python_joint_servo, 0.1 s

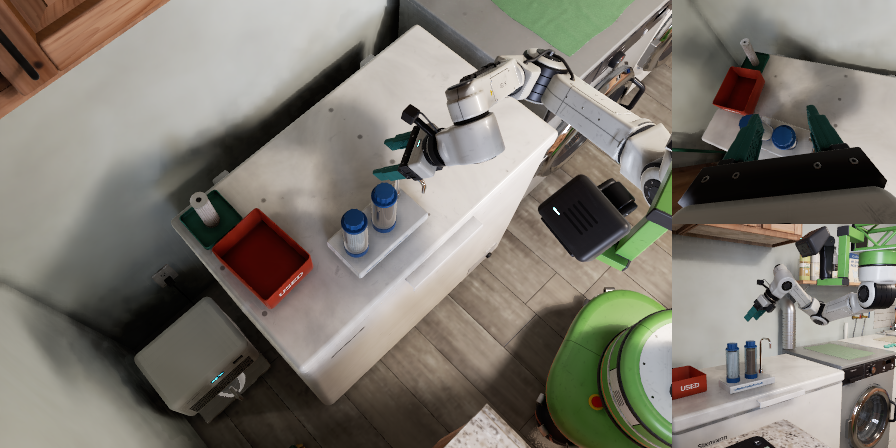R joints 33 71 -59 123 -136 104 53, 822 162 1161, 70 15 -69, 21 -98 0, 62. Torso joints 465. Base. Camera 542 675 2204, 26 -30 -92, -85 -53 -7
arm.servo_j([0.568, 1.235, -1.034, 2.152, -2.371, 1.808, 0.929])
arm.gripper.move(0.062)
torso.move(0.465)
base.move(0.000, 0.000, 0.000)

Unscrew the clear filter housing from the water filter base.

arm.servo_j([0.675, 1.206, -1.012, 2.199, -2.349, 1.817, 0.892])
base.move(0.007, 0.007, 0.038)
